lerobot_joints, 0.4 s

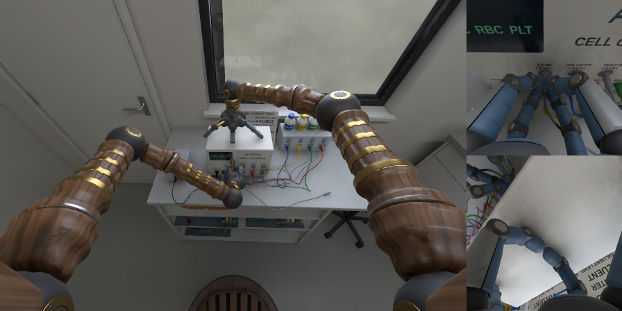R joints 11 85 -103 61 91 -76 53, 813 1 1054, 0 -1 -100, 100 -4 0, 3, tips 0 -12 154, 144 -1 159, 0 11 154, -146 -1 157. L joints 15 74 -134 103 3 -82 -97, 690 4 928, 84 0 -54, 38 -71 60, 4, tips 0 12 177, 11 -1 178, 0 -12 179, -13 0 179. Torso joints 514. Base. Head 0 50. Camera 113 1 1754, 64 0 -77, 0 -100 0
{"right_j1.pos": 10.5, "right_j2.pos": 84.5, "right_j3.pos": -103.2, "right_j4.pos": 61.3, "right_j5.pos": 91.0, "right_j6.pos": -76.0, "right_j7.pos": 53.3, "right_grip.pos": 2, "right_thumb_x.pos": 0.0, "right_thumb_y.pos": -12.3, "right_thumb_z.pos": 154.4, "right_index_x.pos": 144.4, "right_index_y.pos": -0.6, "right_index_z.pos": 158.6, "right_middle_x.pos": 0.0, "right_middle_y.pos": 10.8, "right_middle_z.pos": 154.4, "right_ring_x.pos": -146.0, "right_ring_y.pos": -0.8, "right_ring_z.pos": 157.4, "left_j1.pos": 15.4, "left_j2.pos": 74.2, "left_j3.pos": -133.8, "left_j4.pos": 103.2, "left_j5.pos": 3.3, "left_j6.pos": -81.7, "left_j7.pos": -97.4, "left_grip.pos": 2, "left_thumb_x.pos": 0.0, "left_thumb_y.pos": 12.0, "left_thumb_z.pos": 177.2, "left_index_x.pos": 10.9, "left_index_y.pos": -0.6, "left_index_z.pos": 177.6, "left_middle_x.pos": 0.1, "left_middle_y.pos": -12.1, "left_middle_z.pos": 178.7, "left_ring_x.pos": -13.3, "left_ring_y.pos": 0.4, "left_ring_z.pos": 178.7, "t1.pos": 513.8, "forward.pos": 0.0, "left.pos": 0.0, "turn_left.pos": 0.0, "pan.pos": 0.1, "tilt.pos": 50.1}

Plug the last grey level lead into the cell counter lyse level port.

{"right_j1.pos": 13.6, "right_j2.pos": 86.9, "right_j3.pos": -102.6, "right_j4.pos": 66.0, "right_j5.pos": 92.0, "right_j6.pos": -77.0, "right_j7.pos": 54.1, "right_grip.pos": 3, "right_thumb_x.pos": 0.0, "right_thumb_y.pos": -14.3, "right_thumb_z.pos": 159.4, "right_index_x.pos": 136.7, "right_index_y.pos": 0.3, "right_index_z.pos": 164.4, "right_middle_x.pos": 0.0, "right_middle_y.pos": 11.2, "right_middle_z.pos": 157.0, "right_ring_x.pos": -137.1, "right_ring_y.pos": 0.0, "right_ring_z.pos": 164.7, "left_j1.pos": 15.4, "left_j2.pos": 74.0, "left_j3.pos": -133.9, "left_j4.pos": 103.5, "left_j5.pos": 3.1, "left_j6.pos": -82.3, "left_j7.pos": -97.3, "left_grip.pos": 10, "left_thumb_x.pos": 0.0, "left_thumb_y.pos": 29.3, "left_thumb_z.pos": 177.3, "left_index_x.pos": 26.5, "left_index_y.pos": 0.0, "left_index_z.pos": 176.6, "left_middle_x.pos": 0.2, "left_middle_y.pos": -26.5, "left_middle_z.pos": 176.5, "left_ring_x.pos": -26.3, "left_ring_y.pos": 0.0, "left_ring_z.pos": 176.7, "t1.pos": 516.3, "forward.pos": -0.3, "left.pos": 0.0, "turn_left.pos": 0.0, "pan.pos": 0.1, "tilt.pos": 50.1}
